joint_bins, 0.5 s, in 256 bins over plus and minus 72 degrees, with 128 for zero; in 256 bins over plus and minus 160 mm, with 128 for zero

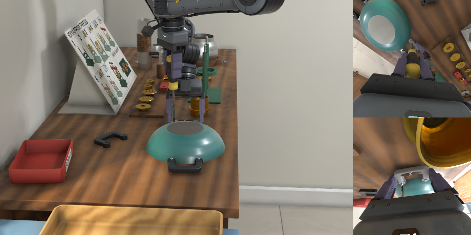R joints 12 31 -119 77 30 -22 38, 70 -101 23, 26 43 -87, -86 51 0, 85. L joints 3 3 -71 89 -57 -85 -53, 116 -92 181, -1 0 -100, 0 -100 0, 30. Torso joints 739. Base. Camera 904 1323 643, -46 -82 -35, -87 49 -1

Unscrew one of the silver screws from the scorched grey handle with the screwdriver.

128 128 128 128 128 128 128 203 131 128 126 126 125 131 129 1 128 128 128 128
